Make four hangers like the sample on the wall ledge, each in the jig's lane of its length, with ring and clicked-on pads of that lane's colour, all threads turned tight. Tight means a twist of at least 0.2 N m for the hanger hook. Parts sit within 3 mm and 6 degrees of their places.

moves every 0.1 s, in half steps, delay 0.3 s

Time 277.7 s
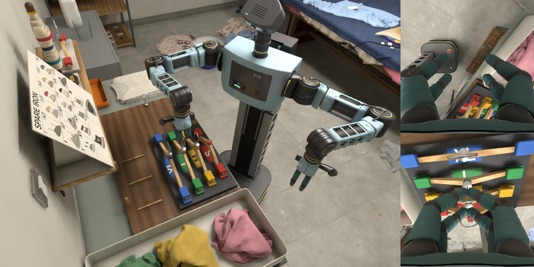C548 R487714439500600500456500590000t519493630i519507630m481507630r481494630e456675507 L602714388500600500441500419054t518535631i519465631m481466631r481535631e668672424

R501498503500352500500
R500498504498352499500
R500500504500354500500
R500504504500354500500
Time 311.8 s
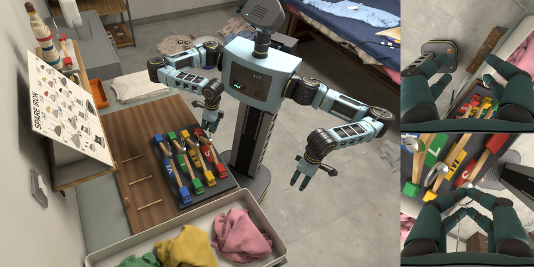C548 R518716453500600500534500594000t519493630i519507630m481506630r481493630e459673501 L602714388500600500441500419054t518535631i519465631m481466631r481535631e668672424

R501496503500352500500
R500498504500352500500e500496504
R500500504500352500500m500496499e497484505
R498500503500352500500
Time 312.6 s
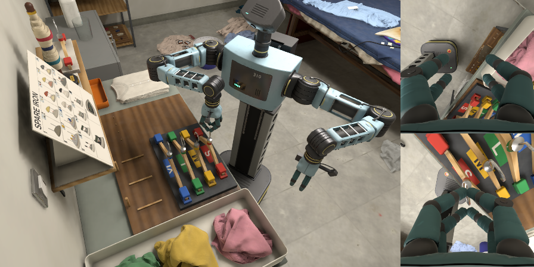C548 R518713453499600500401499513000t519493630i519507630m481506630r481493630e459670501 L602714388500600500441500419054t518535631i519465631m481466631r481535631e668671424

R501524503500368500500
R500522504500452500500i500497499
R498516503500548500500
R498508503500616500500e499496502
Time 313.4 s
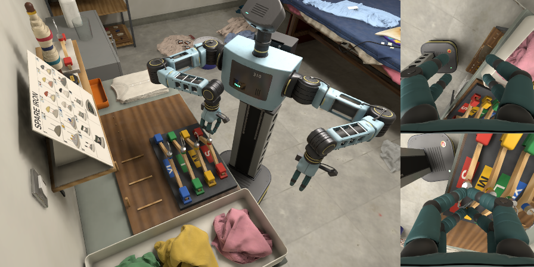C548 R517717453500600500419500442000t519493630i519506630m481506630r481493630e459674501 L602714388500600500441500419054t518535631i519465631m481466631r481535631e668671424

R499500502497648501500
R499500502498648499500
R501500503500648500500
R501500503500648500500
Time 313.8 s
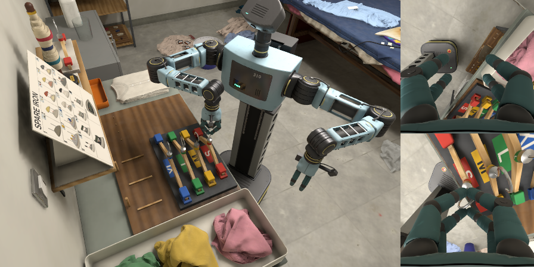C548 R518717453500600500401500516000t519493630i519507630m481506630r481493630e459673501 L602714388500600500441500419054t518535631i519465631m481466631r481535631e668671424

R501500503500648500500e499490497
R499500502500648500500
R499500502500648500500
R499500502500648500500
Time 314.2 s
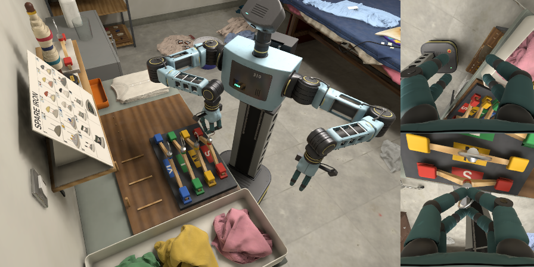C548 R518717453500600500451500587000t519493630i519507630m481506630r481493630e459673501 L602714388500600500441500419054t518535631i519465631m481466631r481535631e668671424

R501500503500632500500
R501494503500548500500
R501488503500454500500
R498480503500384500500
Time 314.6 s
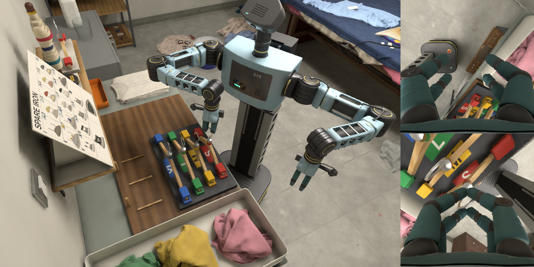C548 R517717453500600500537500593000t519493630i519507630m481506630r481493630e459671501 L602714388500600500441500419054t518535631i519465631m481466631r481535631e668671424

R500478504500360500500
R500482504500354500500
R501486503500352500500
R499492502500352500500
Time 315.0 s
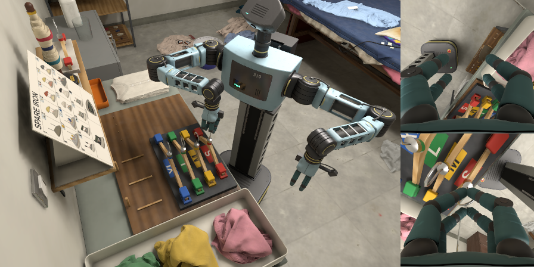C548 R518716453500600500535500594000t519493630i519507630m481506630r481492630e459671501 L602714388500600500441500419054t518535631i519465631m481466631r481535631e668671424

R499494502500352500500
R500498504500352500500
R500500504500352500500
R500500504500352500500
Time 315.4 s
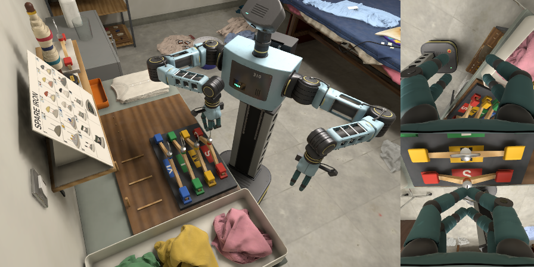C548 R518713453500600500449500586000t519493630i519507630m481506630r481492630e459671501 L602714388500600500441500419054t518535631i519465631m481466631r481535631e668671424

R501500503500352500500
R501502503500352500500
R501508503500352500500
R498516503500354500500
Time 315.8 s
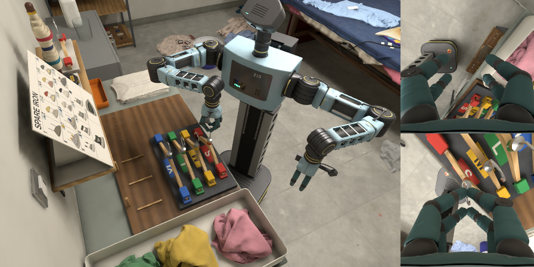C548 R517713453500600500401500513000t519493630i519507630m481506630r481492630e460673500 L602714388500600500441500419054t518535631i519465631m481466631r481535631e668671424

R498524503501362498500
R498520503500402500500
R501510503
R501502503500484500500
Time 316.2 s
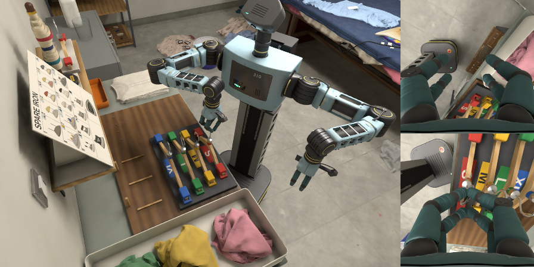C548 R518714453499600500428500431000t519493630i519507630m481506630r481492630e460675500 L602714388500600500441500419054t518535631i519465631m481466631r481535631e668671424

hold
hold
R499502502500546500500e500494500
R499504502498594499500
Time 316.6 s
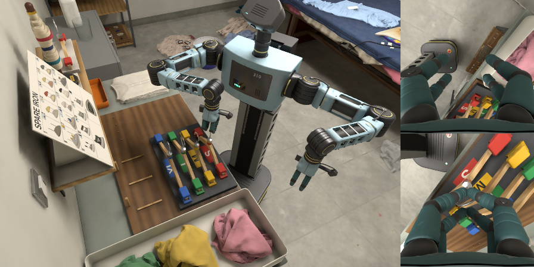C548 R518717453499600500463500407000t519493630i519507630m481506630r481492630e460676500 L602714388500600500441500419054t518535631i519465631m481466631r481535631e668671424

R501504503498628499500
R500504504500636500500
R500502504500638500500
R498502503500638500500
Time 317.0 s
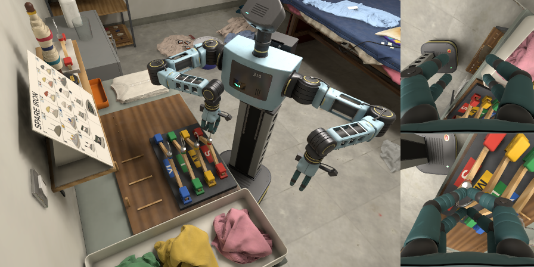C548 R518717453500600500443500418000t519493630i519507630m481506630r481492630e460676501 L602714388500600500441500419054t518535631i519465631m481466631r481535631e668671424

R498500503499638502500
R499500502499638502500
R501500503499638502500e497492501
R501500503500638500500
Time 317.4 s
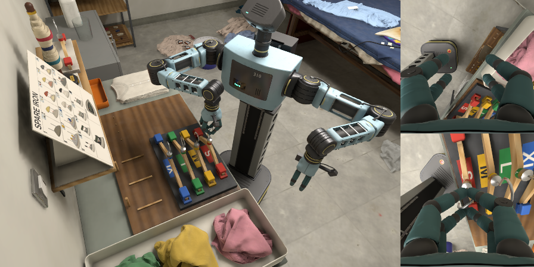C548 R518717453500600500401500487000t519493630i519506630m481506630r481493630e459676501 L602714388500600500441500419054t518535631i519465631m481466631r481535631e668671424

R501500503500638500500
R499500502500634500500t500501499
R499500502500614500500
R501500503500592500500
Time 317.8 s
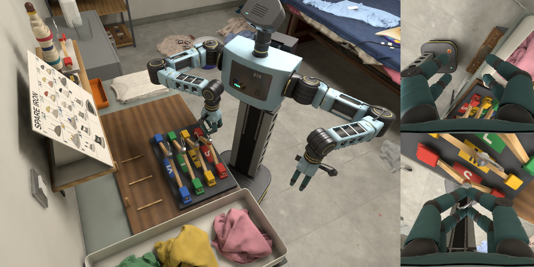C548 R517717453500600500424500565000t519493630i519507630m481506630r481493630e459675501 L602714388500600500441500419054t518535631i519465631m481466631r481535631e668672424

R501500503500574500500m500497499
R501500503499568502500
R499500502499566502500
R499500502500562500500m500497498r500501499
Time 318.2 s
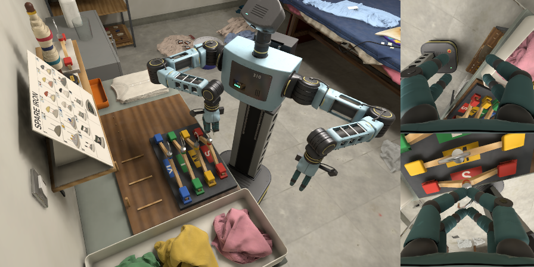C548 R517717453500600500485500599000t519493630i519506630m481506630r481493630e459674501 L602714388500600500441500419054t518535631i519465631m481466631r481535631e668672424

R499500502498544499500
hold
hold
R501500503500496500500
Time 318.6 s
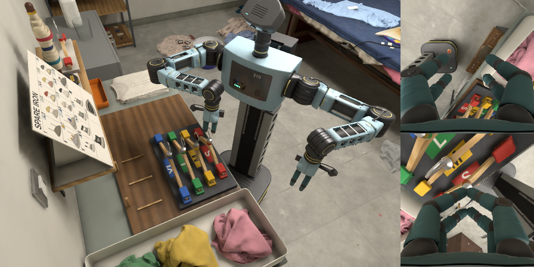C548 R517717453500600500525500597000t519493630i519506630m481506631r481493629e459674501 L602714388500600500441500419054t518535631i519465631m481466631r481535631e668672424

hold
R501500503500498500500
hold
hold
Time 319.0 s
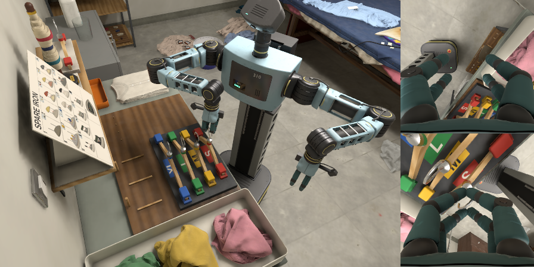C548 R517718453500600500533500594000t519493630i519506630m481506630r481493629e459674501 L602714388500600500441500419054t518535631i519465631m481466631r481535631e668672424

R499490502500462500500t500501500i500499499m500498499r500499500
R499480502500430500500t500494501i500507501m500506501r500493502
R499468502500434500500t500485501i500517501m500516501r500485502
R501460503t500482500i500519501m500520501r500483501e500468500
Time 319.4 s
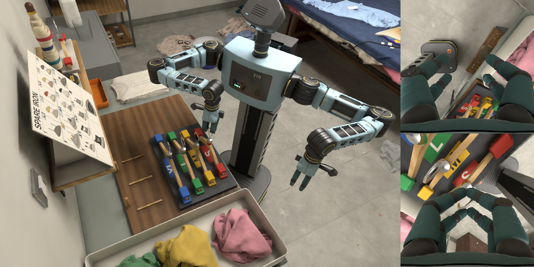C548 R518718453500600500531500595000t519493630i519506630m481506630r481493629e459674501 L602714388500600500441500419054t518535631i519465631m481466631r481535631e668672424

R500446504500488500500t500487500m500515500e503450499
R500436504t500494500i500508500m500508500r500493500e501448503
R500440504t500499500i500502500m500502500e504456500
R501454503e504464500
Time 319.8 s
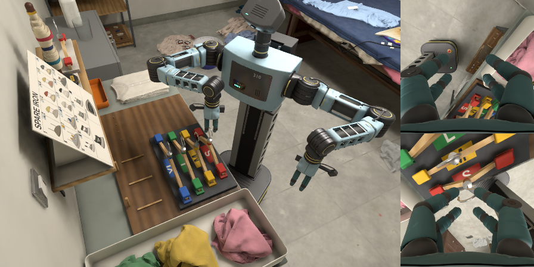C548 R517712453500600500498500600026t519478631i519521631m481520631r481479631e459672500 L602714388500600500441500419054t518535631i519465631m481466631r481535631e668672424

R501474503t500501500r500501500
Ri500499500m500499500
Rt500501500
R498498503
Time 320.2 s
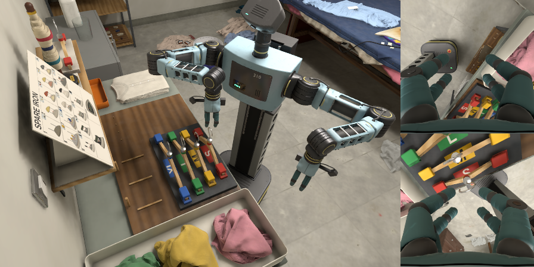C548 R518702453500600500498500600034t519475631i519525631m481525631r481475631e460662501 L602714388500600500441500419054t518535631i519465631m481466631r481535631e668672424

Rt500501500i500499500m500499500r500501500
hold
Ri500499500
R501500503
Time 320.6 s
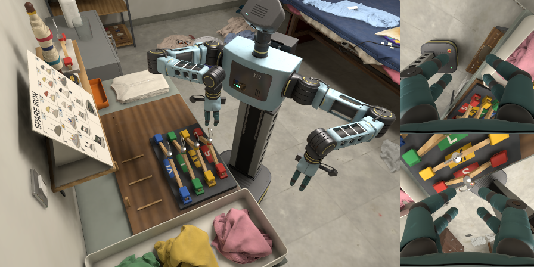C548 R517702453500600500498500600032t519476631i519524631m481524631r481476631e460662501 L602714388500600500441500419054t518535631i519465631m481466631r481535631e668672424

hold
hold
hold
hold
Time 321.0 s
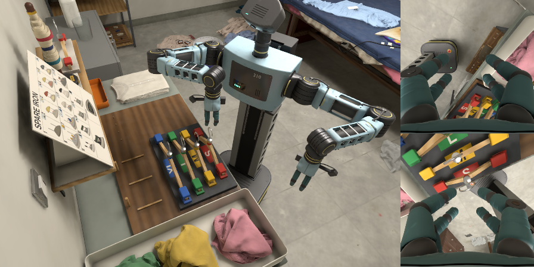C548 R517702453500600500498500600031t519477631i519523631m481523631r481477631e460662501 L602714388500600500441500419054t518535631i519465631m481466631r481535631e668672424

done
